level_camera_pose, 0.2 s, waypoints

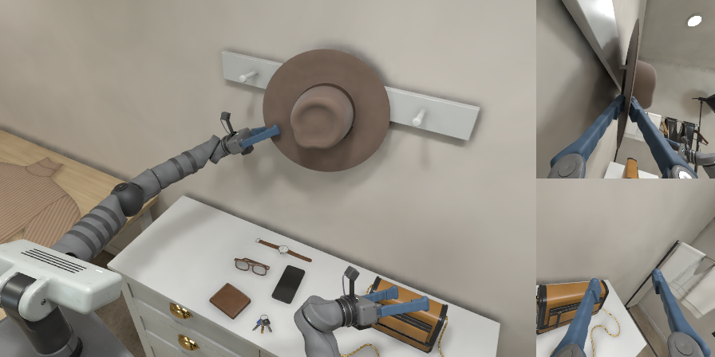R 339 866 601, 94 14 31, 33 -62 -72, 100. L 23 666 1067, 83 -49 -27, -36 -9 -93, 3. Camera 1201, 0 63 78, 100 0 0
R585716400594514531533438428100 L506667517583451473464491407003

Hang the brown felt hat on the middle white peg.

L506667517583451473464491407019
